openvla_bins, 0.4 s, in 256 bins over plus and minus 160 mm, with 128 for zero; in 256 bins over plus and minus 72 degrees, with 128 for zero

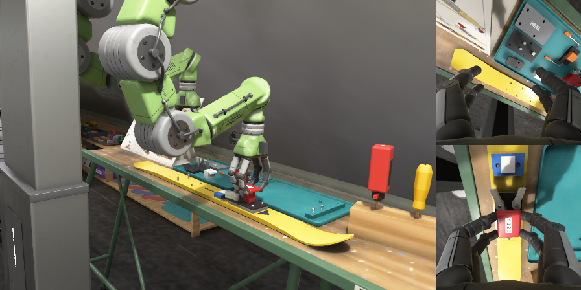R 85 116 1046, -4 98 20, 75 -10 65, 35, tips 18 -24 146, 18 26 146, -18 26 146, -18 -25 146. L -115 -49 1397, -4 98 20, 94 11 -31, 94, tips 18 55 147, 18 -55 147, -18 -55 147, -18 55 147. Base. Camera 1249, 4 -98 -20

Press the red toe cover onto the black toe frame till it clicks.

128 132 128 128 128 128 40 128 128 128 128 128 128 128 128 128 128 128 128 128 128 128 128 128 128 191 128 128 128 128 128 128 128 128 128 128 128 128 128 128 128
